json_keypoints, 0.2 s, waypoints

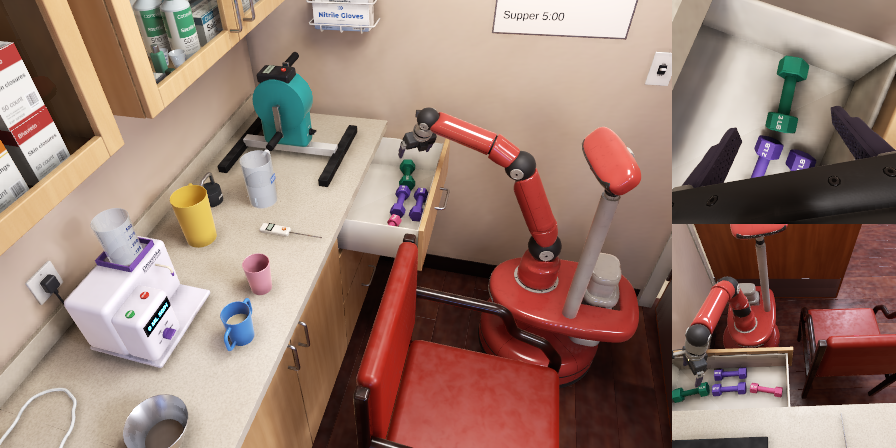R 587 -120 864, 27 -38 -88, -82 -57 0, 100. Camera 291 1526 1969, 27 -70 -66, -95 -31 -7
{"arm": {"points": [554.9, -74.0, 969.6, 636.3, -85.4, 863.6, 538.1, -154.4, 863.5]}}

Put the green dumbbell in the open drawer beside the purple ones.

{"done": true}
